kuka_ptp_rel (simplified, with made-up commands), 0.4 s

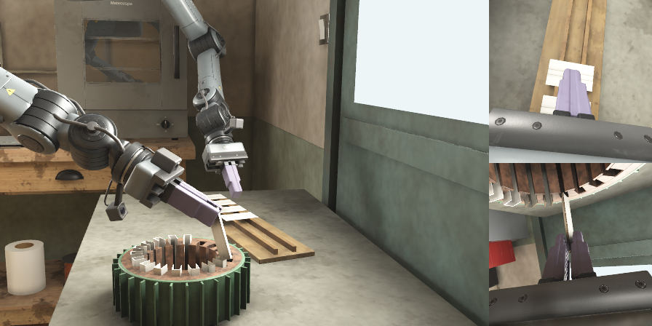R joints -11 47 -30 93 11 -10 44, 491 -343 142, 86 14 -48, -16 99 0, 9. L joints 22 41 -83 96 5 -23 -138, 382 67 77, 49 -51 -71, -73 -69 -1, 0. Torso joints 651. Base. Camera 785 -1033 353, -32 93 -18, 94 33 1

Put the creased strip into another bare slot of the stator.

R: PTP_REL {A1 2.22, A2 0.30, A3 -0.18, A4 -0.35, A5 -4.86, A6 -4.16, A7 1.67}
R: GRIP(7.2)
